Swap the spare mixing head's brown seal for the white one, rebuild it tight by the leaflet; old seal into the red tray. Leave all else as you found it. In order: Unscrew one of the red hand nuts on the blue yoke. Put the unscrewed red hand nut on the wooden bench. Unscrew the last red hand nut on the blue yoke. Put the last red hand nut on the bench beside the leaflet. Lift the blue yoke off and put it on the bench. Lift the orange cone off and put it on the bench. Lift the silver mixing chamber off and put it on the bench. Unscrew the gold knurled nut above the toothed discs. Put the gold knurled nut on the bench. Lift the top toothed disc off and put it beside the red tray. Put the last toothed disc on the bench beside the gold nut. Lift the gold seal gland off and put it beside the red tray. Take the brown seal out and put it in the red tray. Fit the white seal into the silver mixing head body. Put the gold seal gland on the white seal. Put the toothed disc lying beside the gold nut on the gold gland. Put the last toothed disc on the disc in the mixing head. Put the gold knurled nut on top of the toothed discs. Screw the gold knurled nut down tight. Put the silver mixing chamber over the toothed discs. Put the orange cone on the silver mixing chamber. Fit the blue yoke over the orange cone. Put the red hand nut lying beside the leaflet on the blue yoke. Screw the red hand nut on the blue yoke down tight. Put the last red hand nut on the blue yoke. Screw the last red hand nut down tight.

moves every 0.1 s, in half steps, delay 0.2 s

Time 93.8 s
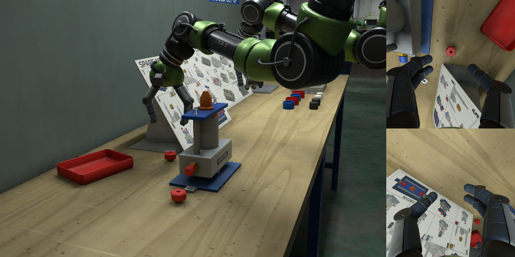C516 R540550552500600499534499406051t500465645i512533647m488533647e617521494 L483562495500600500404500528068t500543645i512458647m488458647e552520422

L538400427498510499500
L545402422499510497500
L551406418499510497500
L561422420498510499500
L580450427498510499500
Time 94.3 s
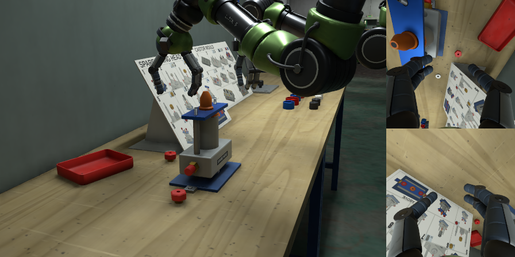C516 R540550552500600499534499406051t500465645i512533647m488533647e617521494 L490540482500600500406500533068t500543645i512458647m488458647e555522417

L586488439498510499500
L572532459
L544566476
L520584490
L506580496
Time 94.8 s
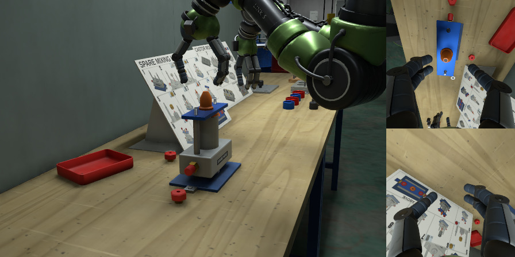C516 R540550552500600499534499406051t500465645i512533647m488533647e617521494 L505535469500600500408501540068t500543645i512458647m488458647e564526406

L503564499
L503542499
L503522499
hold
hold
